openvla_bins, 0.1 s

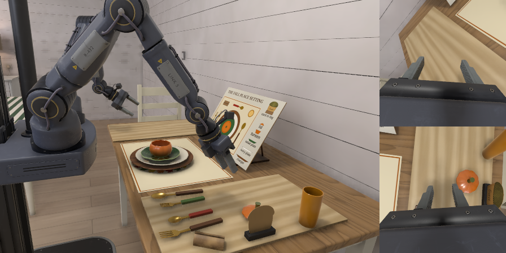R 125 129 821, 47 80 38, 51 10 -85, 40. L -323 -104 1484, 78 52 35, -23 75 -62, 79. Base. Camera 478, 4 -96 -28

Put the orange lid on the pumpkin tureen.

138 136 117 133 140 131 93 128 128 128 128 128 128 184 128 128 128
